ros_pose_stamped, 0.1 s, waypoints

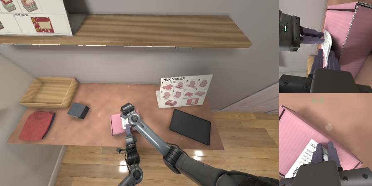R 495 24 89, 22 13 -97, 70 -71 6, 14. L 383 30 95, 97 -2 -25, -25 2 -97, 14. Base. Camera 224 -18 878, 47 -13 -87, -27 -96 0
right_pose: {position: {x: 0.4947, y: 0.0245, z: 0.0889}, orientation: {x: -0.917, y: -0.379, z: -0.126, w: 0.020}}
right_gripper: {position: 0.0140}
left_pose: {position: {x: 0.3828, y: 0.0301, z: 0.0945}, orientation: {x: -0.551, y: 0.569, z: -0.434, w: 0.429}}
left_gripper: {position: 0.0143}
base: {forward: 0.0000, left: 0.0000, turn_left: 0.000}

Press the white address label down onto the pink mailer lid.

right_pose: {position: {x: 0.4946, y: 0.0244, z: 0.0841}, orientation: {x: -0.914, y: -0.385, z: -0.127, w: 0.020}}
right_gripper: {position: 0.0139}
left_pose: {position: {x: 0.3833, y: 0.0309, z: 0.0948}, orientation: {x: -0.547, y: 0.574, z: -0.436, w: 0.426}}
base: {forward: 0.0003, left: 0.0000, turn_left: 0.000}
